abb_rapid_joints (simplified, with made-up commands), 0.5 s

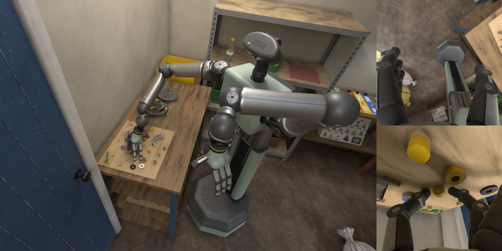R joints 71 54 -104 87 -33 -18 21, 625 -336 29, 44 8 -89, -9 99 5, 31, tips 0 -25 145, 23 102 129, 0 24 147, -23 102 129. L joints 155 32 -138 102 -78 49 -128, 493 265 496, 0 0 -100, 0 -100 0, 126, tips 0 76 145, 23 -74 147, 0 -74 147, -23 -74 147. Torso joints 837. Base. Camera 821 558 1135, -41 -59 -70, -86 51 8
T_ROB_R: MoveAbsJ [71.2,54.5,-104.2,86.8,-33.3,-17.6,20.5], v10, fine, tool0;
T_ROB_R: g_MoveTo 31.1;
T_ROB_R: Set_thumb [0.0,-25.0,144.9];
T_ROB_R: Set_index [23.0,102.3,129.4];
T_ROB_R: Set_middle [0.0,23.8,146.5];
T_ROB_R: Set_ring [-23.0,102.4,129.1];
T_ROB_L: MoveAbsJ [154.9,32.3,-137.5,101.6,-77.6,48.7,-128.3], v10, fine, tool0;
T_ROB_L: g_MoveTo 126.1;
T_ROB_L: Set_thumb [0.0,75.7,144.9];
T_ROB_L: Set_index [23.0,-74.0,146.6];
T_ROB_L: Set_middle [0.0,-74.0,146.6];
T_ROB_L: Set_ring [-23.0,-74.0,146.6];
Set_torso [837.0];
Set_base [0.0,0.0,0.0];

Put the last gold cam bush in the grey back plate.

T_ROB_R: MoveAbsJ [70.9,54.3,-104.2,86.2,-32.8,-17.1,20.1], v10, fine, tool0;
T_ROB_R: g_MoveTo 17.6;
T_ROB_R: Set_thumb [0.0,-16.7,144.6];
T_ROB_R: Set_index [23.0,102.9,129.4];
T_ROB_R: Set_middle [0.0,15.7,146.5];
T_ROB_R: Set_ring [-23.0,103.1,129.4];
T_ROB_L: MoveAbsJ [154.8,32.2,-137.6,101.4,-77.6,48.8,-128.4], v10, fine, tool0;
